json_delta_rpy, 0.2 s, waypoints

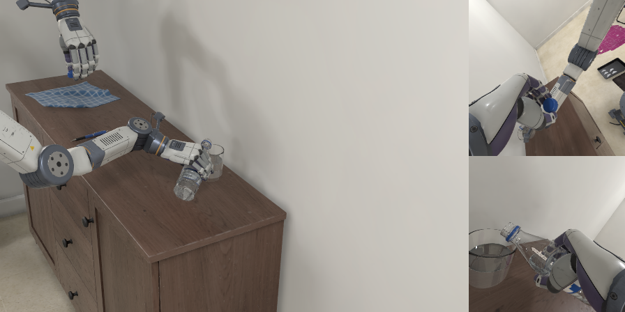R 743 -195 71, 51 -15 -85, 51 -74 44, 28, tips 17 12 123, 21 62 128, 2 49 126, -12 55 121, -27 67 109. L 439 -50 370, 0 0 -100, -3 100 0, 24, tips 16 -26 124, 21 -67 125, 4 -63 126, -12 -60 122, -28 -62 109. Camera -20 -1519 882, 49 75 -44, 85 -53 3

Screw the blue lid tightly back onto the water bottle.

{"right": {"position": {"x": -0.4, "y": 0.5, "z": 1.0}, "rotation": {"roll": -0.2, "pitch": 0.3, "yaw": 0.0}, "grip": 0.14, "thumb": {"thumb_x": 0.8, "thumb_y": 33.6, "thumb_z": -6.7}, "index": {"index_x": -1.7, "index_y": -31.3, "index_z": -11.9}, "middle": {"middle_x": 3.3, "middle_y": -11.8, "middle_z": -6.1}, "ring": {"ring_x": 0.6, "ring_y": -2.9, "ring_z": -1.1}, "little": {"little_x": 0.3, "little_y": -0.1, "little_z": 0.0}}, "left": {"position": {"x": -0.3, "y": 0.2, "z": 0.2}, "grip": 0.09, "thumb": {"thumb_x": 0.7, "thumb_y": -7.6, "thumb_z": -1.7}, "index": {"index_x": -0.7, "index_y": 5.0, "index_z": -0.6}, "middle": {"middle_x": 0.3, "middle_y": 1.3, "middle_z": -1.4}, "ring": {"ring_x": -0.8, "ring_y": -0.1, "ring_z": 0.0}, "little": {"little_x": 0.6, "little_y": 0.0, "little_z": 0.0}}}
